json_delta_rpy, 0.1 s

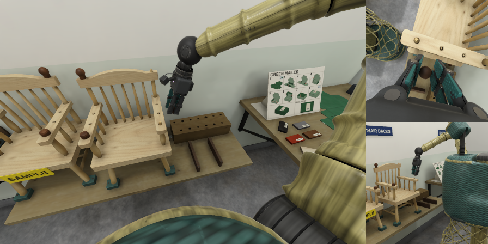R 584 -188 416, 6 30 -95, 99 -17 1, 29. Base. Head -24 43. Camera 126 -35 779, 67 -29 -68, -40 -92 0

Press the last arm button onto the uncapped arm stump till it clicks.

{"arm": {"position": {"x": -6.0, "y": 15.9, "z": 12.7}, "grip": 0.17}}
